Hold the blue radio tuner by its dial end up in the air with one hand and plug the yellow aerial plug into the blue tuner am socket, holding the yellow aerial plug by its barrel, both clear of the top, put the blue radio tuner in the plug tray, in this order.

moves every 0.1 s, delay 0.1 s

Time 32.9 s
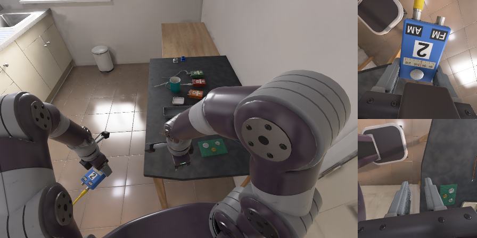C550 R494650316497600507472492596030e526541276 L414676323500600499416501555064e426559290

hold
hold
B501498495
B503492483
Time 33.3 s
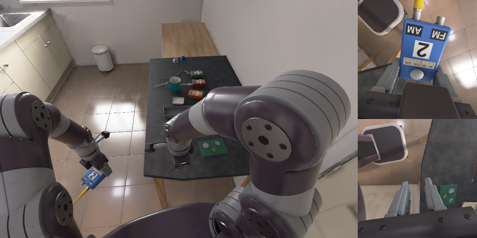C550 R494650316497600507472492596030e526541276 L414676323500600499416501555064e426560290

B505486470
B507480457
B509475446
B510470437
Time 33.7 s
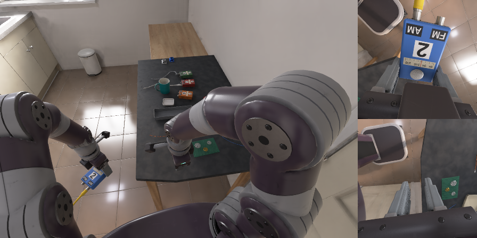C550 R494650316497600507472492596030e527541276 L414676323501600499416501555064e427559291

B510467431
B511466428
B511466427
B510466428
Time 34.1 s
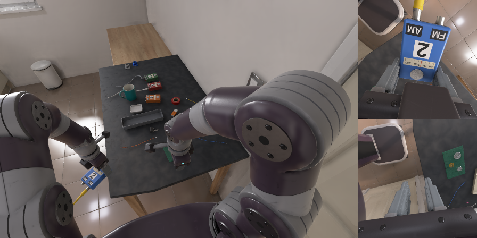C551 R494650315497600507472492596030e526541275 L414676323500600499416501555064e426559290

B510469433
B509472441
B508476450
B506482461
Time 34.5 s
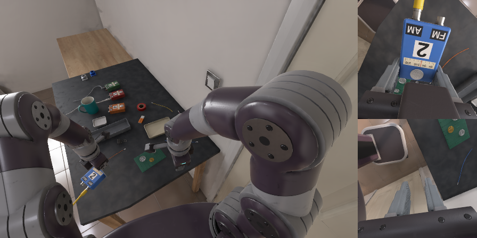C551 R494650315497600507472492596030e525541275 L413676323500600499416501555064e425559289

L499499498 B504489474
B502495488
B504500491
B510504481
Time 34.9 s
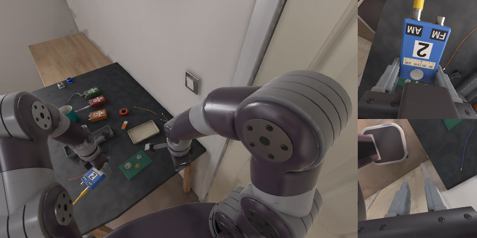C551 R493650315497600507472492596030e525541275 L413676323500600499416501555064e425559289

B518506466
B526508452
B532510441
B535511434
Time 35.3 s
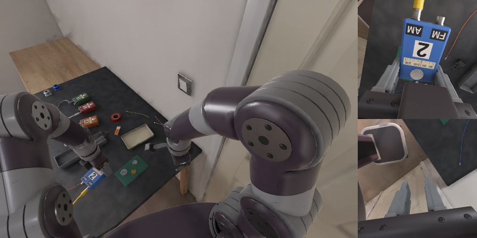C550 R494650316497600508472492596030e526541277 L414676324500600499416501555064e425560292

B536511431
B536510433
B533509438
B528508447
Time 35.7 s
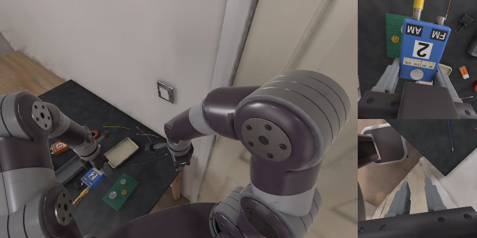C550 R494650316497600507472492596030e527541276 L414676323501600499416501555064e426560290

R502499498 B521507460
B513505475
hold
hold
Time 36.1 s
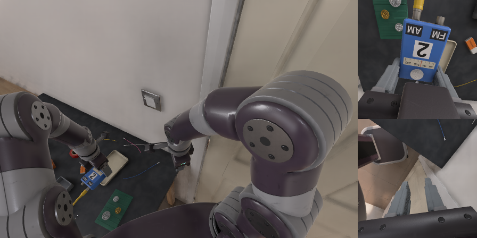C551 R494650315497600507472493596030e527541274 L414676322500600499416501555064e426559288

hold
hold
hold
hold
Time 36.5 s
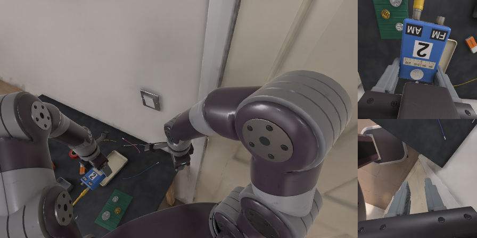C550 R494650316497600507472492596030e526541276 L414676323500600499416501555064e425559291

hold
hold
hold
hold
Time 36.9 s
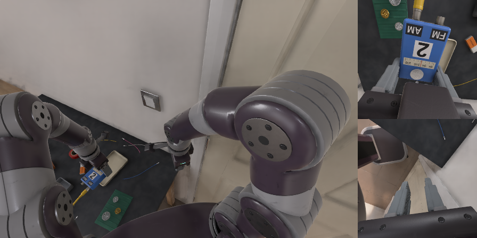C550 R494650315497600507472492596030e526541276 L414676323500600499416501555064e426559290

hold
L499502515500498500500
L497504531500496500500
L496506539500496500500
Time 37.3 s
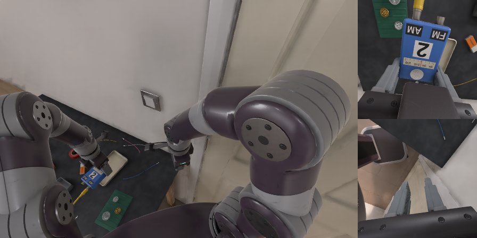C550 R494650316497600507472492596030e526541276 L413677326501600499416501554064e425561292

L496508540501495501500
L496513537501495501500
L497519533501495501500
L498528524
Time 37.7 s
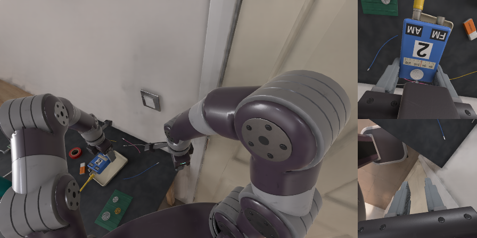C551 R494650315497600507472492596030e526541276 L411681343501600498412501547064e424570301

L498534516501499500500
L499537508
L500535502
L501529498
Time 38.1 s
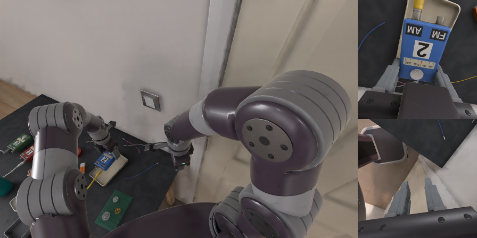C551 R494650315497600507472492596030e526541275 L411696351501600499411501545064e423585310

L500522498
L500515498
L500509499
L501507499
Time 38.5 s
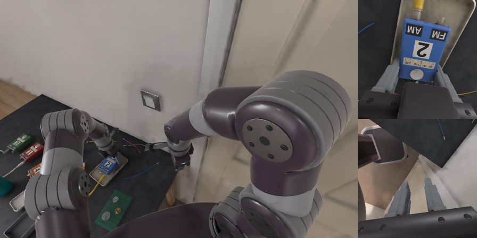C551 R494650315497600507472492596030e526541275 L410707351501600499411501545064e422593313

L501507498
hold
L500500499
hold
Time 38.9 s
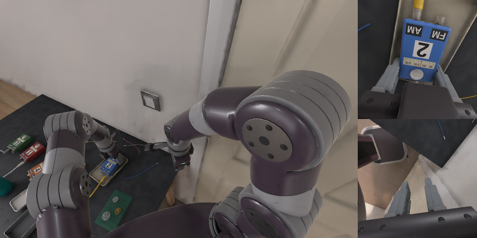C550 R494650315497600507472492596030e526541276 L410709351500600500411500545064e422595314

hold
hold
L500501499500500500510
hold
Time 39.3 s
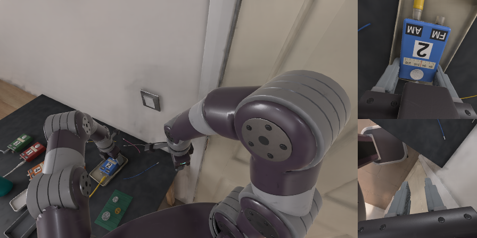C550 R494650315497600507472492596030e526541276 L410709351500600500411501545064e422595314

hold
hold
L501498499
L501492499
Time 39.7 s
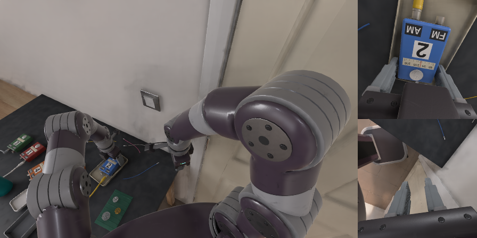C551 R494650315497600507472492596030e526541275 L410710351500600500411501545074e422595314

L501484499
L500474499
L500466499
L500461500
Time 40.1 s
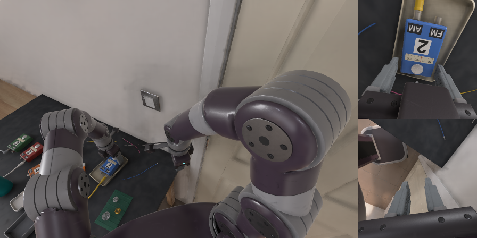C551 R494650315497600507472492596030e526541275 L411703351500600500411500545074e422590312

L501459500
L501463499
L500470499
L500481499
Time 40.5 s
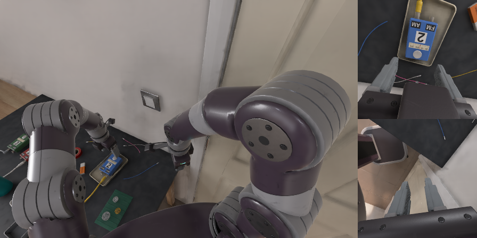C550 R494650315497600507472492596030e526541276 L411687351500600500411500545074e424578307

hold
hold
hold
hold
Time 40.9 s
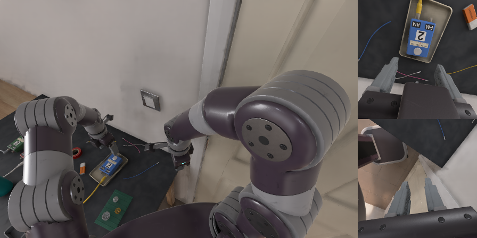C550 R494650315497600507472492596030e526541276 L410682351500600500411501545074e424575305

hold
hold
hold
hold
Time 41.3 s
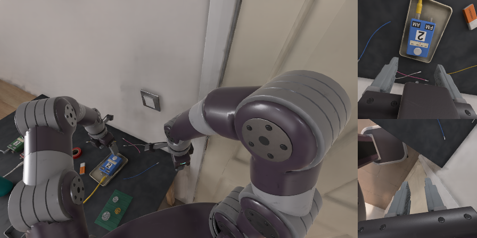C550 R494650315497600507472492596030e526541276 L410682351500600500411501545074e424575305

hold
hold
hold
hold
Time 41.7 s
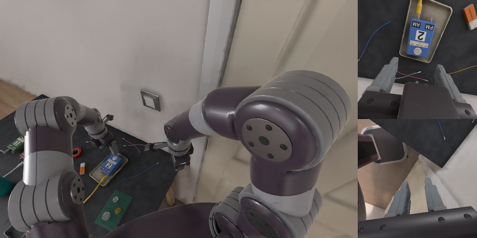C550 R494650315497600507472492596030e526541276 L410682351500600500411501545074e424575305

done
